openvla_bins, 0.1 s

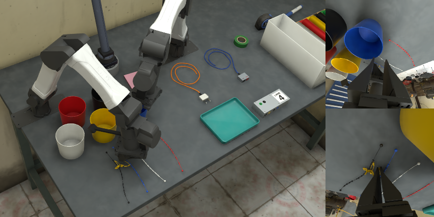R -136 163 1378, 3 67 74, 21 -73 65, 5. L -58 -10 1399, -22 79 58, 91 37 -16, 26. Camera 1188, 10 -63 -77

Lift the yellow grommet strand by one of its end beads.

128 128 128 128 128 128 7 128 128 128 128 128 128 89
